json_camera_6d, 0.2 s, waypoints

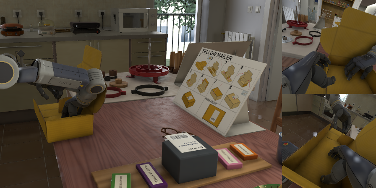R -277 119 1127, -25 95 19, -49 -29 82, 73, tips 15 3 124, 21 90 126, 4 92 125, -12 91 121, -27 92 108. L -366 5 1240, 51 79 -35, -74 19 -64, 42, tips 15 -19 124, 21 -77 125, 4 -75 125, -13 -76 122, -27 -78 109. Base. Camera 1219, 1 -96 -30
{"right": {"position": [-0.277, 0.119, 1.127], "rotation": [-0.835, -0.113, -0.539, -0.490, -0.292, 0.821], "gripper": 0.073, "thumb": [0.015, 0.003, 0.124], "index": [0.021, 0.090, 0.126], "middle": [0.004, 0.092, 0.125], "ring": [-0.012, 0.091, 0.121], "little": [-0.027, 0.092, 0.108]}, "left": {"position": [-0.366, 0.005, 1.240], "rotation": [0.437, -0.587, -0.682, -0.742, 0.194, -0.642], "gripper": 0.042, "thumb": [0.015, -0.019, 0.124], "index": [0.021, -0.077, 0.125], "middle": [0.004, -0.075, 0.125], "ring": [-0.013, -0.076, 0.122], "little": [-0.027, -0.078, 0.109]}, "base": [0.000, 0.000, 0.000]}

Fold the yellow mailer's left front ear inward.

{"right": {"position": [-0.282, 0.128, 1.125], "rotation": [-0.829, -0.136, -0.543, -0.498, -0.264, 0.826], "gripper": 0.072, "thumb": [0.015, 0.004, 0.124], "index": [0.021, 0.090, 0.126], "middle": [0.004, 0.089, 0.125], "ring": [-0.012, 0.092, 0.122], "little": [-0.027, 0.093, 0.108]}, "left": {"position": [-0.388, -0.017, 1.247], "rotation": [0.385, -0.569, -0.727, -0.808, 0.173, -0.563], "gripper": 0.044, "thumb": [0.015, -0.019, 0.124], "index": [0.021, -0.076, 0.125], "middle": [0.004, -0.076, 0.125], "ring": [-0.013, -0.077, 0.122], "little": [-0.027, -0.078, 0.109]}, "base": [0.000, 0.000, 0.000]}
